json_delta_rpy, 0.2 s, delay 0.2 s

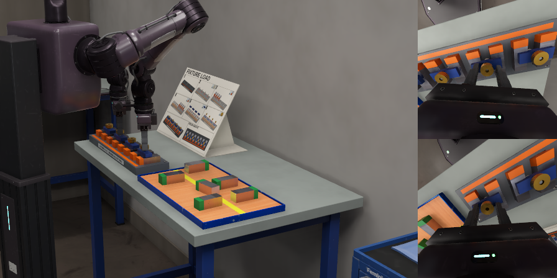R 327 -90 67, 0 0 -100, 65 76 0, 39. L 394 133 67, 0 0 -100, 58 82 0, 39. Base. Camera -1131 -1803 744, 69 66 -28, 69 -72 0

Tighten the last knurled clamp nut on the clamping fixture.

{"right": {"position": {"x": 0.4, "y": 0.1, "z": -0.3}, "rotation": {"roll": 0.1, "pitch": 0.1, "yaw": 2.1}}, "left": {"position": {"x": -0.6, "y": -0.4, "z": 0.0}, "rotation": {"roll": 0.0, "pitch": -0.1, "yaw": 2.1}}}
